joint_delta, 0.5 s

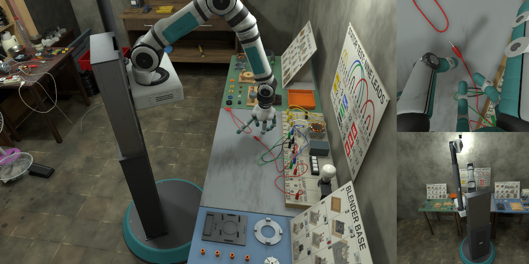R joints 21 50 109 19 23 34, 515 -136 94, 3 12 -99, 31 -94 -11, 36, tips 0 -26 147, 108 -35 134, 15 21 147, -15 21 146, -113 -37 129. Torso joints 840. Base. Camera -13 -1097 1017, 17 74 -66, 96 -28 -7

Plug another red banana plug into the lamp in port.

R477554484470488561501i503499497m500500500r500500500l500500500 B500500500
